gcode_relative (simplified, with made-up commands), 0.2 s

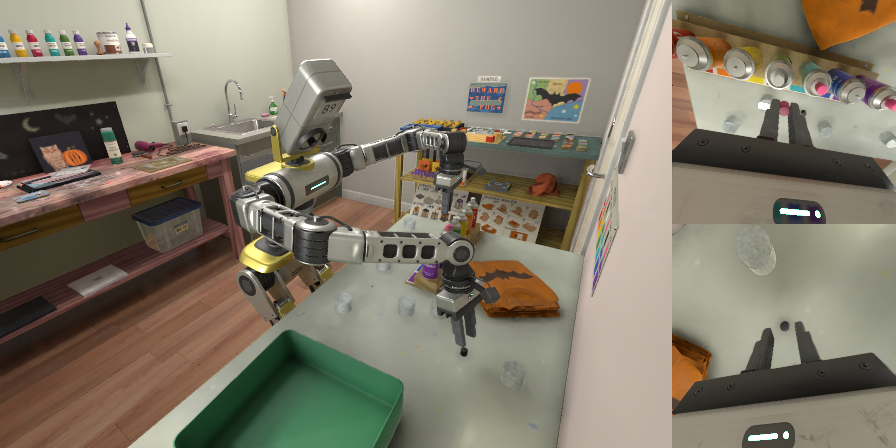R 624 -159 56, 25 -7 -97, -29 -96 0, 31. L 443 228 174, 0 -1 -100, -4 -100 1, 14. Base. Camera 718 -777 632, -51 73 -45, 83 56 -4

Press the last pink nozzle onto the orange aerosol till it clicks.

T2 G91 G1 X11.7 Y44.7 Z5.3 A0.0 B0.0 C0.0 S0.4
